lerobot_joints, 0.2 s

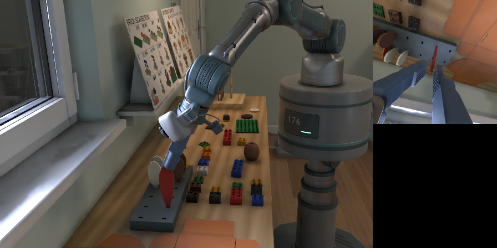R joints -11 66 50 -27 55 76, 827 57 158, 26 -33 -91, 78 63 0, 19. Torso joints 193. Base. Camera 1412 794 569, -63 -71 -31, -74 67 -4
{"j1.pos": -10.8, "j2.pos": 66.3, "j3.pos": 49.9, "j4.pos": -27.4, "j5.pos": 54.7, "j6.pos": 76.2, "grip.pos": 21, "t1.pos": 192.9, "forward.pos": 0.0, "left.pos": 0.0, "turn_left.pos": 0.0}

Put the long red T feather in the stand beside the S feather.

{"j1.pos": -10.1, "j2.pos": 68.6, "j3.pos": 48.3, "j4.pos": -27.5, "j5.pos": 53.7, "j6.pos": 75.9, "grip.pos": 22, "t1.pos": 192.8, "forward.pos": -0.1, "left.pos": -0.1, "turn_left.pos": 0.0}
